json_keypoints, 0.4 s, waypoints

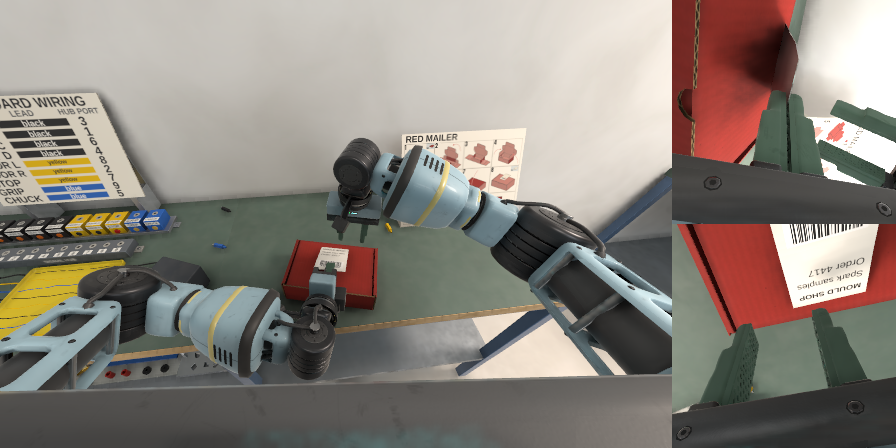R 492 -49 158, 7 0 -100, 16 99 1, 42. L 426 5 116, 93 -14 -34, 34 -4 94, 0. Base. Head -1 45. Camera 103 -1 589, 71 -2 -71, -2 -100 0
{"right": {"points": [483.4, -48.4, 278.2, 487.0, -79.2, 158.2, 497.0, -18.4, 158.8]}, "left": {"points": [314.1, 22.4, 156.8, 429.0, 4.7, 125.5, 422.2, 5.6, 106.5]}, "base": [0.0, 0.0, 0.000], "head": [-0.022, 0.784]}

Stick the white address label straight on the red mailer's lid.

{"right": {"points": [491.9, -8.0, 219.0, 496.1, -38.6, 99.0, 506.1, 22.2, 99.7]}, "left": {"points": [309.2, 23.0, 141.5, 424.1, 5.1, 110.4, 417.4, 6.0, 91.5]}, "base": [0.0, -0.2, 0.000], "head": [-0.024, 0.784]}
